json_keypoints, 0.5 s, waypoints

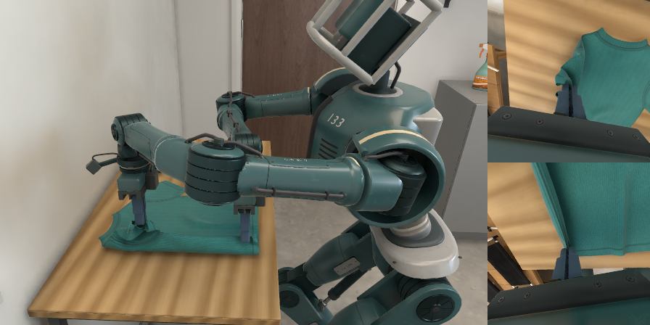R 304 96 806, -2 24 -97, -1 -97 -24, 3. L 541 104 854, -1 9 -100, 1 -100 -9, 4. Base. Camera 284 824 1373, 3 -89 -46, -100 -4 1
{"right": {"points": [305.8, 67.8, 923.1, 303.6, 107.2, 809.2, 303.4, 85.1, 803.8]}, "left": {"points": [542.2, 93.6, 973.3, 540.8, 92.2, 852.8, 540.5, 115.7, 854.8]}, "base": [0.0, 0.0, 0.000]}

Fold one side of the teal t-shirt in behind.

{"right": {"points": [306.9, 17.5, 911.6, 305.0, 79.9, 808.3, 304.6, 56.5, 797.4]}, "left": {"points": [536.7, 10.9, 958.2, 539.3, 23.3, 838.4, 544.1, 42.3, 842.2]}, "base": [0.0, 0.1, 0.000]}
